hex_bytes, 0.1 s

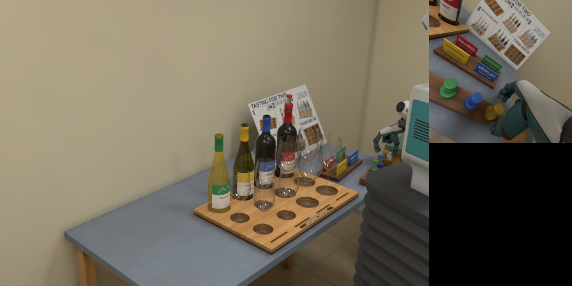R 735 908 2061, 0 100 0, -74 0 67, 53, tips 15 13 124, 24 81 126, 6 80 125, -10 40 66, -21 39 59. Base. Camera 989, 0 39 92, 100 0 0

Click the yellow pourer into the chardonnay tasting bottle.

801802875800800800731800800800800800800800800800800800800800800800800800800
